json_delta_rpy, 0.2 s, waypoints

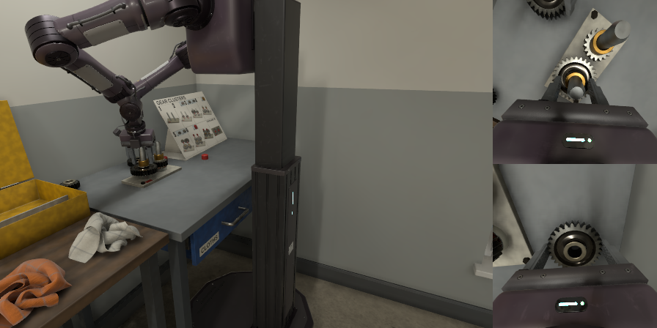R 539 -27 820, 1 0 -100, 100 -1 1, 98. L 391 93 880, 13 -22 -97, -87 -50 0, 52. Base. Camera -456 893 1237, 43 -84 -32, -89 -45 -1

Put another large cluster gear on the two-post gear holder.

{"right": {"position": {"x": 0.1, "y": 1.0, "z": 21.6}, "rotation": {"roll": 0.1, "pitch": -0.1, "yaw": 0.1}, "grip": 0.80}, "left": {"position": {"x": -6.7, "y": 16.2, "z": 7.1}, "rotation": {"roll": 0.0, "pitch": -0.1, "yaw": 0.0}}, "base": {"forward": -0.1, "left": 0.0, "turn_left": 0.0}}
